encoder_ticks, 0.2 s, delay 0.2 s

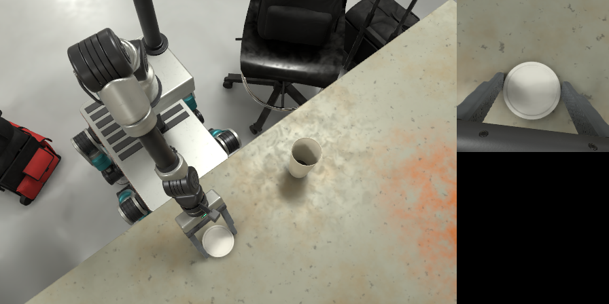R joints 29 29 20 126 27 -3 -44, 533 -70 877, 50 2 -87, 4 -100 0, 94. Torso joints 175. Camera 709 -171 2079, -29 22 -93, 61 79 0
2376,2372,2273,3485,2359,2017,1550,94,175

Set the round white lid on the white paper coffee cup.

2351,2341,2249,3485,2368,2046,1557,90,176
